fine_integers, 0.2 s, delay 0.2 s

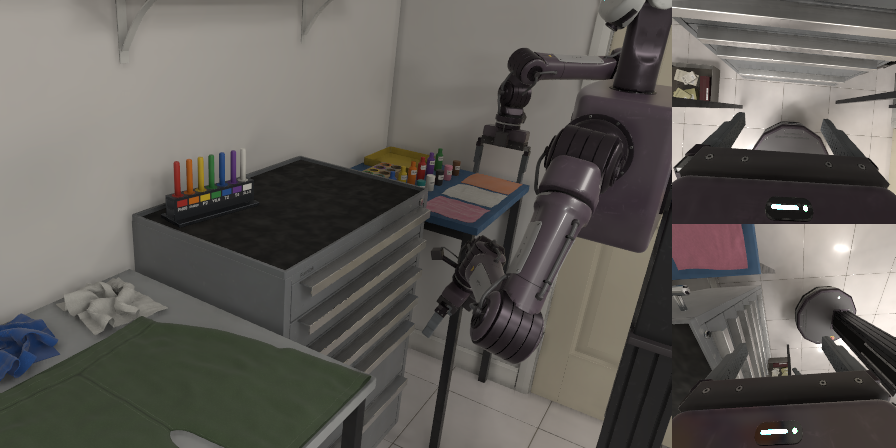R 360 -287 1067, 0 10 -99, -100 -3 -1, 107. L 325 83 807, 38 0 -93, -1 -100 0, 110. Base. Camera -98 1261 1545, 48 -79 -39, -84 -54 7
35962,-28706,106679,-22026,21331,1051,10741,32475,8328,80739,30799,-83,6028,11000,0,0,0

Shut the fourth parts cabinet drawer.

done
